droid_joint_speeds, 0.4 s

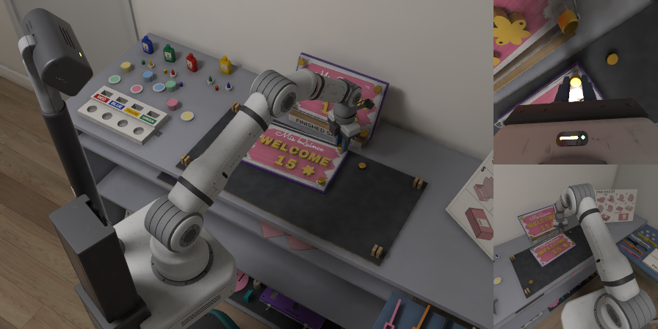R joints -6 58 71 0 51 -165, 727 66 57, 0 0 -100, -16 -99 0, 22. Torso joints 533. Base. Camera -318 -828 1487, 40 54 -74, 77 -63 -5

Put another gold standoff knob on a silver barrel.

[0.00, 0.01, -0.01, 0.00, -0.01, 0.00, 0.88, 0.000, 0.000, 0.000, 0.000]
